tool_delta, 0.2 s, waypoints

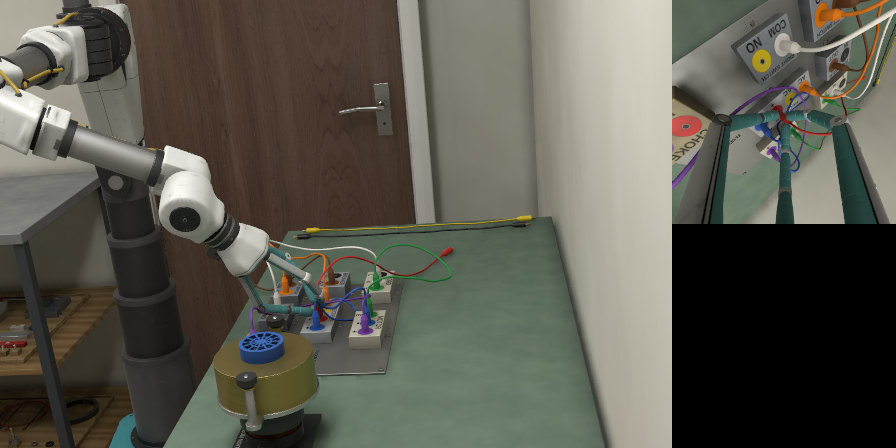R -105 607 1427, 58 76 30, 72 -65 25, 12, tips 0 -15 199, 10 4 198, -8 8 199. Base. Camera 664, -3 31 95, 99 11 0

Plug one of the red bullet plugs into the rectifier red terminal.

R500503500528498499491t500506498i494498498m506494497 B500500500
